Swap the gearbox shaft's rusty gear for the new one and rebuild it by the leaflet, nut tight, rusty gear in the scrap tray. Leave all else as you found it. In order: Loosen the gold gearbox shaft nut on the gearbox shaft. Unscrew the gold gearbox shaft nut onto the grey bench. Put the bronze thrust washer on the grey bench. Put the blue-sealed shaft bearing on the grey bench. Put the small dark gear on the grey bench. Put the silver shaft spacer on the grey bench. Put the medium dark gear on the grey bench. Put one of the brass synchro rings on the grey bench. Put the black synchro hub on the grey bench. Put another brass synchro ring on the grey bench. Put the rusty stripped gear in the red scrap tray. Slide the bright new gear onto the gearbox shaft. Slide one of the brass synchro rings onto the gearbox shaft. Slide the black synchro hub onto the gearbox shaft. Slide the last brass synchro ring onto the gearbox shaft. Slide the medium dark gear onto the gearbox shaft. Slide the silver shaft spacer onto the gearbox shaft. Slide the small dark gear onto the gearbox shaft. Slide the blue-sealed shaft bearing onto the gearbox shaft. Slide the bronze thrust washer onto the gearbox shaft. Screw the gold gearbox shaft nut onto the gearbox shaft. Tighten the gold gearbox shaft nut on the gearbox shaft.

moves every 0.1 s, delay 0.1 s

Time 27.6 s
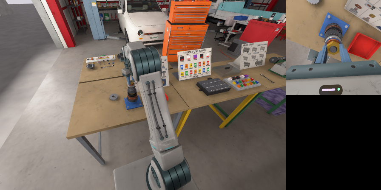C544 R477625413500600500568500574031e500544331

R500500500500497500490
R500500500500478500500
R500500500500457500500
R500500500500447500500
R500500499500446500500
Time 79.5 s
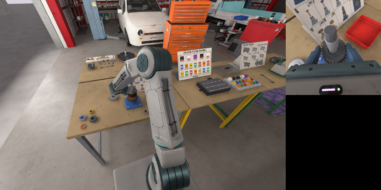C544 R478641415534564569590500456069e508543333

R500446500
R500445500
R498451499
R494462498500499500500
R482481496500498500500e499498497
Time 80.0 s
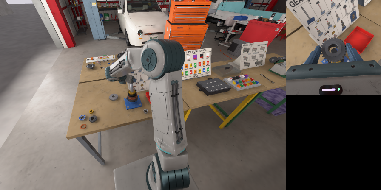C544 R478615415533565569590500456069e511534320

R470500494501497500500
R459515492501496499500
R453522490500495499500
R453527489500495500500
R456531490500495501500
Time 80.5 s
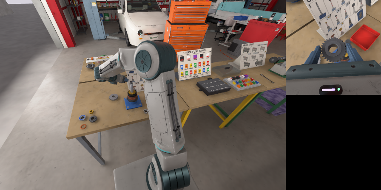C544 R461616411530564570592499461069e505537324

R460536490500495500500
R462539491500494500500e475524520
R463540491501494500500e475526519
R464540491500495501500
R464540491500495501500
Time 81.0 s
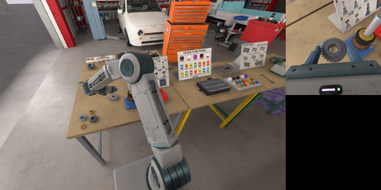C544 R439636407523564573596500471069e492549334

R464540491500495500500
R464541491500495500500
R464540491500495500500
R467541492501495500500e473536508
R472541493500496500500
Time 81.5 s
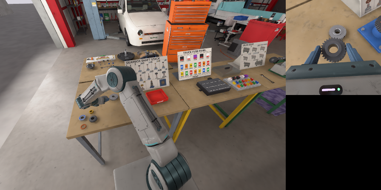C544 R420658403516565575598500479069e476565340

R482537495500497501500
R492529498
R498520499
R500512500
R500505499
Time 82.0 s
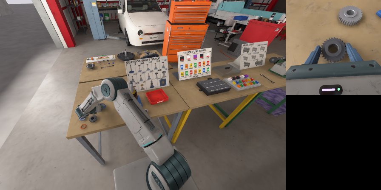C544 R411677401512564576599500484069e467579342

hold
hold
R501503499499500500516
hold
hold
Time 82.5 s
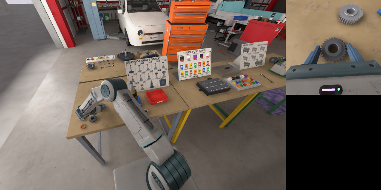C544 R411678401512564576599500484085e466580342

hold
R500496500
R500490500
R501478500
R503466500e511478496
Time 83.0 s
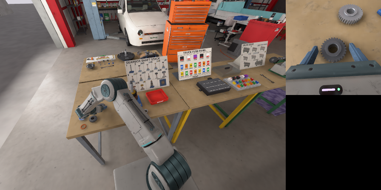C544 R411676401512564575599500484085e467579342

R513460502500502500500e518472496
R528463504500504500500e524469497
R540471504500505500500e527469497
R549480505500506500500e528472498
R552486505500507499500e528476497
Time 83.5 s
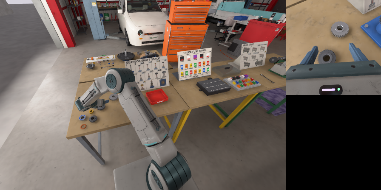C544 R421658402516564575598500479085e477564340

R553488505500507499500e527478496
R553487505500507500488e528478495
R552484505500507500500
R551483505500507500500
R550481505500507500500
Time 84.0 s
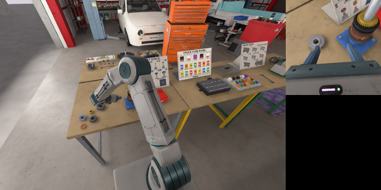C544 R449651404525564573595500467073e492551337

R548482506500507500500
R545486510500506499500
R536495515499505499500
R525506520e512505509
R516511520500501500500e508509513
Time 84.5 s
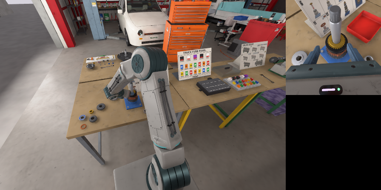C544 R473643409533564569590500457073e504543332

R509509515
R504505508
hold
hold
hold
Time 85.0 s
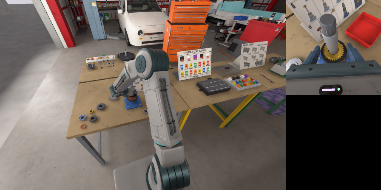C544 R478647415534564569590500456073e506546336

R499499500500500500473
hold
R500500500
hold
hold
hold
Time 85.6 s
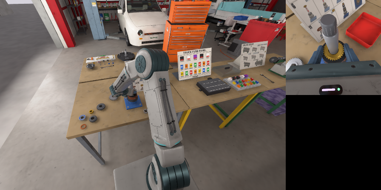C544 R478647415534564569590500456056e506546336

R500493500
R500484500
R500469500
R500458500
R500450500
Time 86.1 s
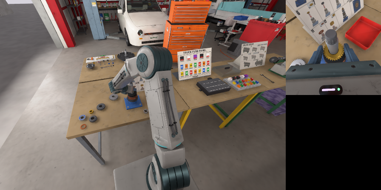C544 R478638415534564569590500456056e507543333

R500447500
R500449500
R499456499
R495474493500499500500e505492487
R490493485
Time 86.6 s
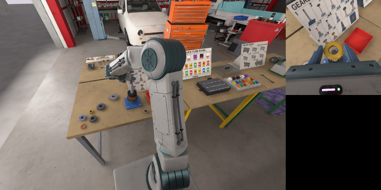C544 R478613415533565569590500456056e511533319

R486512478501498499500
R481526472501497500500
R480537471500496500500
R482543473499496500500
R484546476499496500500
